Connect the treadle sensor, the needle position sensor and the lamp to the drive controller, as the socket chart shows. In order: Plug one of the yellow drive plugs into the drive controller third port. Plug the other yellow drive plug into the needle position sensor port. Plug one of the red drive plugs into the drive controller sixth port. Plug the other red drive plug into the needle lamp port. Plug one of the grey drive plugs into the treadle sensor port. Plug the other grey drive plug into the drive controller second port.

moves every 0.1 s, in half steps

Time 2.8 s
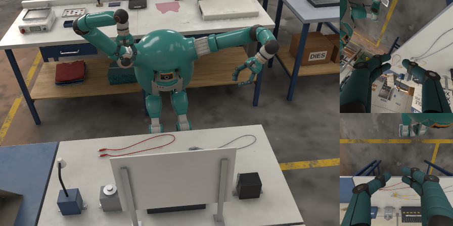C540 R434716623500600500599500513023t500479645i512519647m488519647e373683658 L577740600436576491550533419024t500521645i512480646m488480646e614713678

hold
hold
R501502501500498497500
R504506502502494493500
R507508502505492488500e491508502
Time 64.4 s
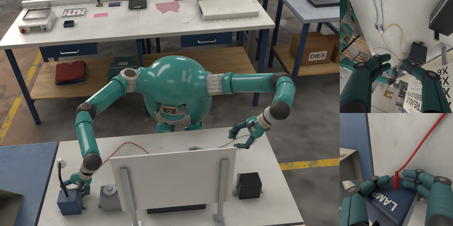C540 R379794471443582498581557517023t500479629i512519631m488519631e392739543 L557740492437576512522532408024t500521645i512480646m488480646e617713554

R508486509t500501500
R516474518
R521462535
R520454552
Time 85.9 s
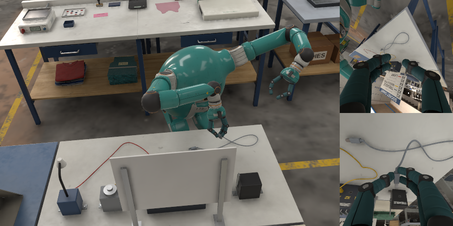C540 R549775539515594470590499543004t500489645i512510647m488511646e472712525 L619747577440571464573531439024t500521645i512480646m488480646e660713673

R540488518485428492500 L451508487494502502500
R538488522486430491500 L451508487
R537488523489430488500e479504503 L451510487497500503500
R535486525491430487500 L453510489497500503500
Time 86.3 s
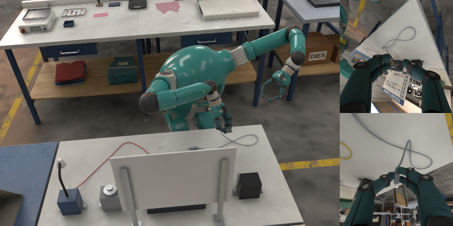C540 R558772543537590476556500583004t500489645i512510647m488511646e470713525 L608749575439569462572530438024t500521645i512480646m488480646e660712670

R535486528492428485500 L451510490497502503500
R534488529494428484500 L451510487496502501500
R532488530495428483500 L451510487496500501500
R531488534498428483500 L450510488497500503500
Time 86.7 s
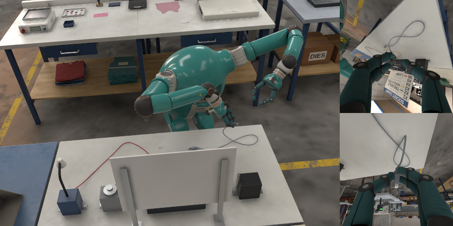C540 R565770551555584498504500600004t500489645i512510647m488511646e464717525 L597751572437568461571529436024t500521645i512480646m488480646e660711665

R529488539501430483500e490516498 L453510489497502503500
R526488538502436485500 L457508487496502501500
R521490535502444487500 L462506491496500501500
R514492528502458490500 L472504493
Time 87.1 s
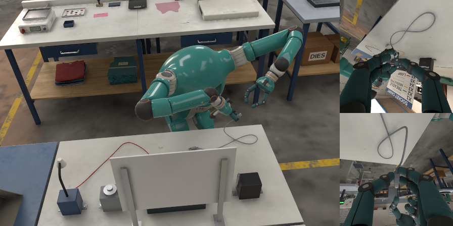C540 R571767560558578525460500592004t500489645i512510647m488511646e465721523 L588753570436566460570529435024t500521645i512480646m488480646e660709660

R509494519502472493500 L482504495
R505498509503484497500 L490502498
R503500503501494499500
hold
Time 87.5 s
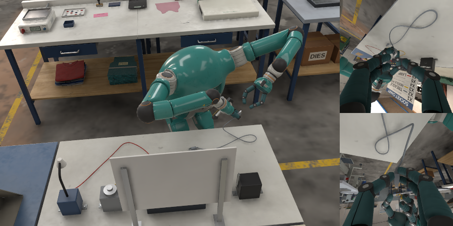C540 R572767562557576532451500587004t500489645i512510647m488511646e466724522 L586753569436566460570529435024t500521645i512480646m488480646e660708658

hold
hold
hold
hold
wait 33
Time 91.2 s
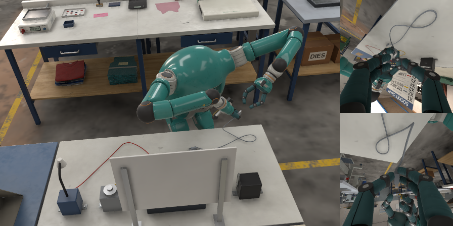C540 R572767562557576531452500588004t500489645i512510647m488511646e466724522 L586753569436566460570529435024t500521645i512480646m488480646e660708658

L495504494501504501500
L488510489505508503500
L481516482510512505500
R500500500 L477520477511512506500e493496444
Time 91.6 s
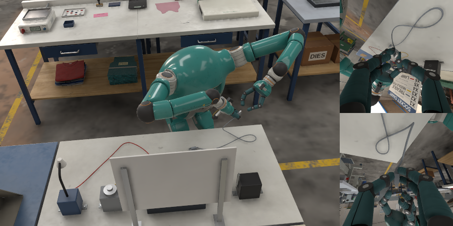C540 R572767562557576531452500588004t500489645i512510647m488511646e466724522 L583756566432566468565534432024t500521645i512480646m488480646e660708652

L477522480507508505500e493496453
L478520487
L483516493
L488512495
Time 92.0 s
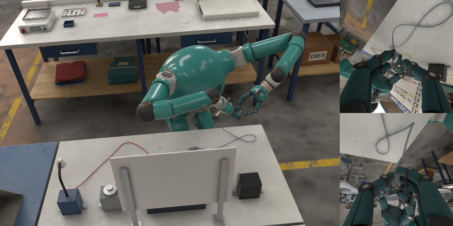C540 R572767562557576531452500588004t500489645i512510647m488511646e466724522 L579760564430565471563536431024t500521645i512480646m488480646e658708644

hold
hold
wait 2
Lt500496500i500504500m500504500
Lt500495500
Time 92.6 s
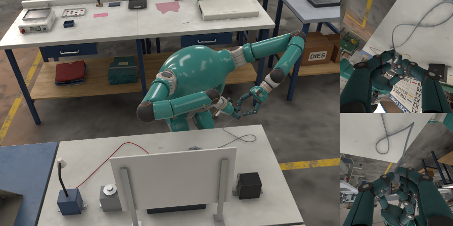C540 R572767562557576532452500588004t500489645i512510647m488511646e466724522 L578760564430565471563536431023t500521645i512481646m488481646e658708643

Lt500495500i500505500m500505500
Lt500495500i500505500m500505500
Lt500495500i500505500m500505500
Lt500495500i500505500m500505500
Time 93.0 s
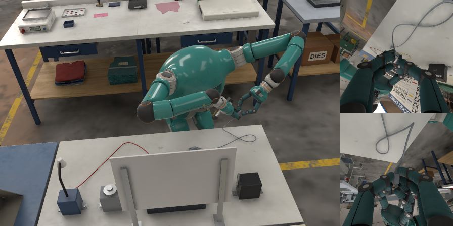C540 R572767562557576531452500588004t500489645i512510647m488511646e466724522 L578760564430565471563536431009t500513645i512487647m488487646e658708643

Lt500495500i500505500m500505500
Lt500495500i500505500m500505500
Lt500495500i500499500m500505500
Lt500498500i500499500m500505500
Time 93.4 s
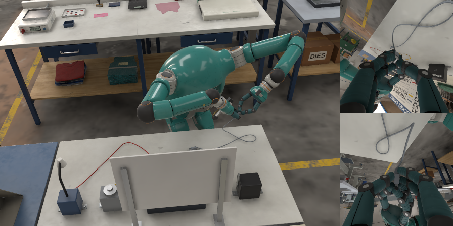C540 R572767562557576531452500588004t500489645i512510647m488511646e466724522 L578760564430565471563536431001t500508646i512489647m488493647e658708643

Lt500491495i500510496m500507497
Lt500483490i500518492m500512493
Lt500488494i500514495m500507496
hold
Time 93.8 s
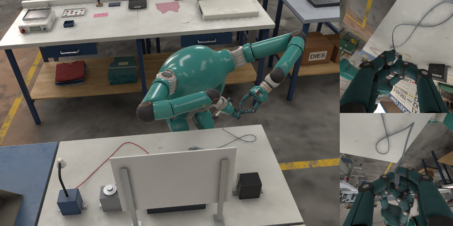C540 R572767562557576531452500588004t500489645i512510647m488511646e466724522 L578760563430565471563536431000t500506644i512490647m488498644e658708643

Lt500490495i500514494
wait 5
Rt500524487i500481491m500481491
Rt500510495i500493496m500493496
Rt500494500i500506500m500505500
Rt500489501i500510500m500509500
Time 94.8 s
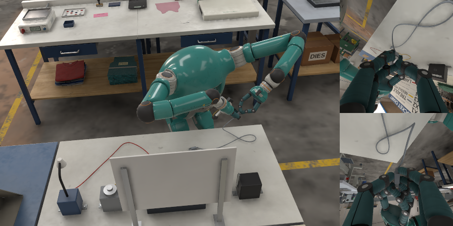C540 R572767562557576531452500588007t500488645i512511646m488513646e466724522 L578760564430565471563536431000t500506644i512490647m488498644e658708643

Rt500488501i500511500m500509500
Ri500507500
Rt500498500m500502500
hold
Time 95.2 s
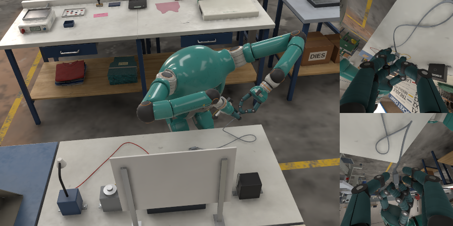C540 R572767562557576532452500588027t500477646i512521646m488521646e466724522 L578760563430565471563536431000t500506644i512490647m488498644e658708643

Ri500499500 L500500500495506497500
L500500500488512495500
L499500501479522492500
L500500503470530487500
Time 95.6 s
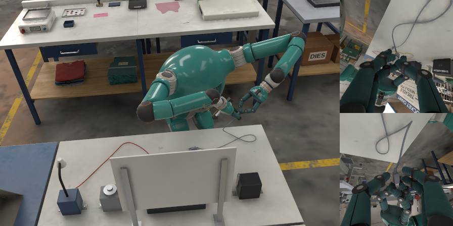C540 R572767562557576531452500588025t500478646i512520646m488520646e466724522 L578760564430565471555524420000t500506644i512490647m488498644e659709643

L500500503463536485500
L500500503461538483500
L500500503460538482500
L500498503459540483500
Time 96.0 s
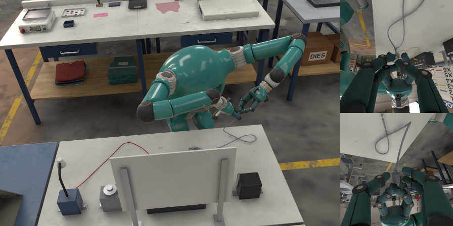C540 R572767562557576531452500588025t500478646i512520646m488520646e466724522 L578760564430566471531491405000t500506644i512490647m488498644e660712643

L498498504460540485500
L499500501460540485500e501506499
L499500501460540482500
L499498501460538482500
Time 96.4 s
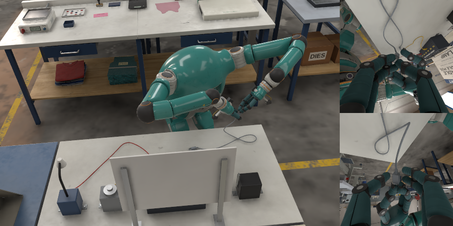C540 R572767562557576532452500588025t500478646i512520646m488520646e466724522 L578760565430566472498460408000t500506644i512490647m488498644e660714643

L498500504463536485500
L500500503467532487500t500491496i500515494
L500498503472526490500
L499500501481518493500
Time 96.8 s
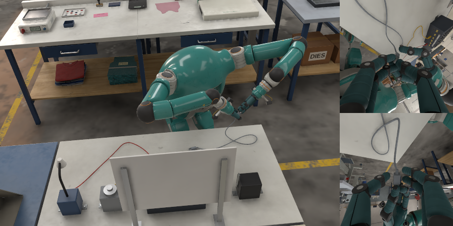C540 R572767562557576531452500588025t500478646i512520646m488520646e466724522 L578760566430566472475441423000t500506644i512490647m488498644e661716643

L500500500490510495500
L500500500496506498500
hold
L500500500500500500500
hold
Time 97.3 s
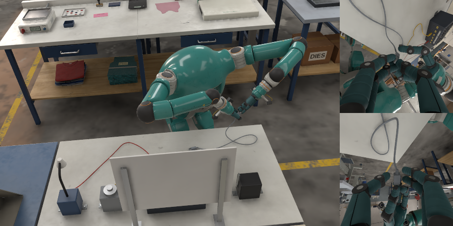C540 R572767562557576531452500588025t500478646i512520646m488520646e466724522 L578759565430566473471439426000t500506645i512490647m488498644e661717643

hold
hold
L499500499504498499500
L499498499507496499500
L499498496511494498500
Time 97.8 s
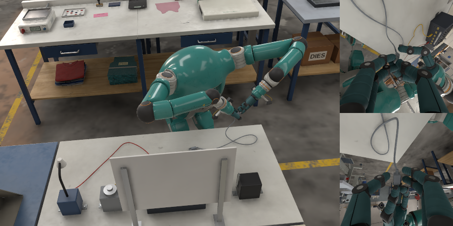C540 R572767562557576531452500588025t500478646i512520646m488520646e466724522 L578759565431567474472441424000t500506645i512490647m488498644e661716642

L499498496513494497500
L499498496511496498500
L499498496507496499500
L499498499504498499500
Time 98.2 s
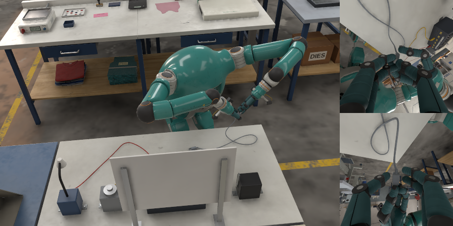C540 R572767562557576531452500588025t500478646i512520646m488520646e466724522 L577759564433570477474448418000t500506645i512490647m488498644e660714639

hold
hold
hold
Rt500505500i500496500m500496500
hold
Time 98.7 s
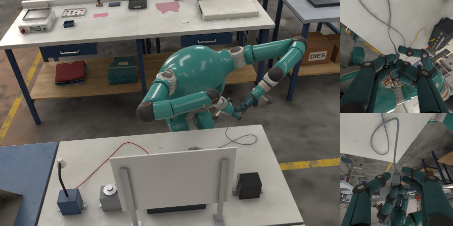C540 R572767562557576532452500588022t500480646i512518646m488519646e466724522 L577759564433571477474449418000t500506645i512490647m488498644e660714639

Rt500505500i500496500m500496500
Rt500505500i500496500m500496500
Rt500505500i500496500m500496500
Rt500505500i500496500m500496500
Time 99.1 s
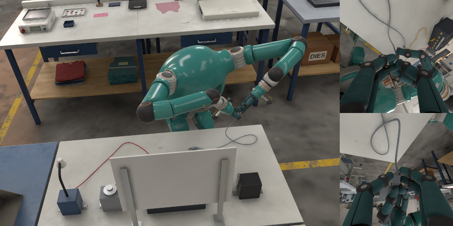C540 R572767562557576531452500588012t500486646i512514646m488515647e466724522 L577759565433571477474449418000t500506645i512490647m488498644e660714639

Rt500501500i500496500m500495500 Lt500491496i500515493
Ri500495500m500501500
Rt500511495i500493497m500492497
Rt500523489i500486494m500485493
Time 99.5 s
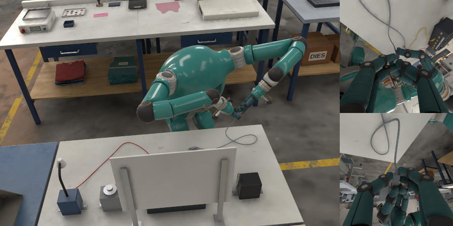C540 R572767562557576531452500588009t500487645i512511646m488513646e466724522 L577759565433571477474449418000t500507645i512491647m488498644e660714639

Rt500531483i500479489m500477489
Rt500529483
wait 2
Lt500496498i500508496m500502499
Lt500501500i500501500m500501500
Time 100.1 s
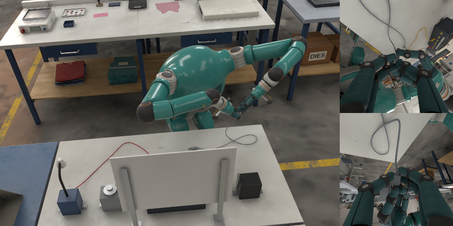C540 R572767562557576531452500588006t500489645i512511646m488513646e466724522 L577759565433571477474449418000t500507645i512490647m488498644e660714639

Lt500502500i500499500m500498500
Lt500503500i500498500m500497500
Lt500503500i500497500m500496500
Lt500508500i500493499m500490501
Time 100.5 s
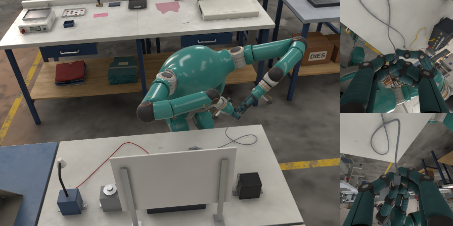C540 R572767562557576532452500588006t500489645i512511646m488513646e466724522 L577759564433571477474449418002t500510645i512487647m488495644e660714639

Lt500511501i500490499m500486502
Li500494500m500488502
Li500497500m500492501
Lt500502500m500496501
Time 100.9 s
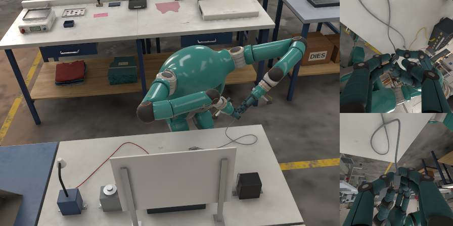C540 R572767562557576532452500588006t500489645i512511646m488513646e466724522 L577759564433571477474449418022t500520646i512480647m488482646e660714639

L507494502
L519480507
L540466512m500499500
L561458518
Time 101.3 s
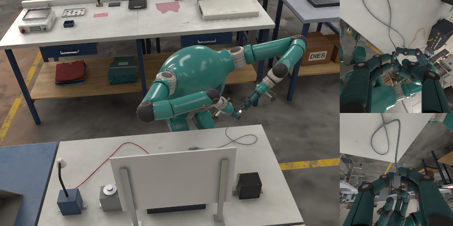C540 R571767562557576532452500588006t500489645i512511646m488513646e466724522 L584754566433571477474449418023t500521646i512480647m488481647e660714643

R500502494498506504500 L577464523501500499500
R498508483497520508500 L589474525503500495500e504496553
R499514469495538512500 L595482526505500493500
R498516456495554518500 L595484526505500493500
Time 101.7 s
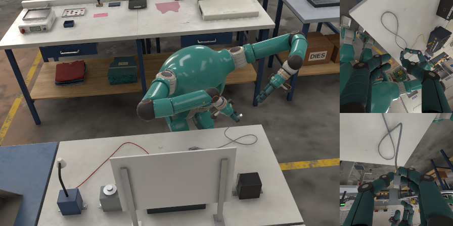C540 R571769556556581518471499596006t500489645i512511646m488513646e467721523 L603748572436574478473452417023t500521646i512480647m488480647e662714655

R499522448496564525500 L598486526505500493500
R499524442498570528500e541468501 L599484527505500493500
R499524439503572527500 L596484527505500493500
R500522436504574526500 L596484527503500495500
